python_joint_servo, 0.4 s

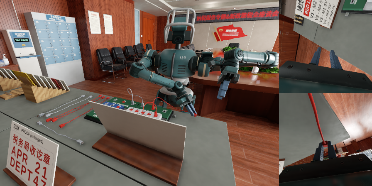R joints 88 -4 -114 112 -147 47 -96, 294 200 49, 25 65 -72, -89 45 10, 15. L joints 139 77 -123 123 -97 64 -38, 473 309 268, 63 -11 -77, -78 -10 -62, 30. Torso joints 352. Base. Camera 1129 236 512, -82 -43 -38, -46 89 -1
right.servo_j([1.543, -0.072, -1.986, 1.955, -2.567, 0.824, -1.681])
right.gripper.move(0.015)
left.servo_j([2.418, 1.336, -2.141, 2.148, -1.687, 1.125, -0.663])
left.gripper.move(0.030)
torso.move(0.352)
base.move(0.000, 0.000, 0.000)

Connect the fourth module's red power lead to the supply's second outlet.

right.servo_j([1.639, 0.163, -1.802, 2.034, -2.085, 0.722, -1.603])
right.gripper.move(0.000)
